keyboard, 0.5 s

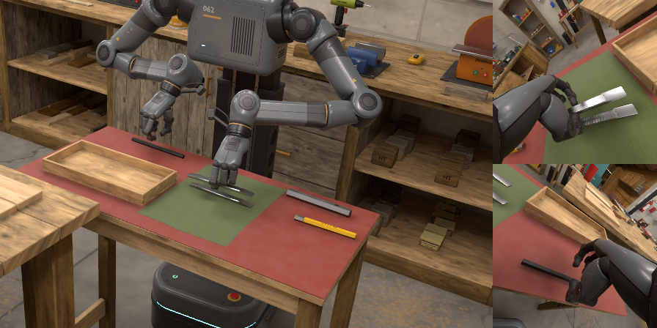R -192 767 1674, 0 100 0, -66 0 -75, 13, tips 17 25 108, 26 67 109, 6 44 75, -13 40 67. L 10 765 1403, -2 100 -1, 24 1 97, 5, tips 18 -30 108, 25 -59 109, 6 -45 64, -14 -43 57. Base. Camera 803, 4 44 90, 100 -10 0

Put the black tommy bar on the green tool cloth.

R> a1 f36 s1 x1 L> d6 f24 w12 q1 x5
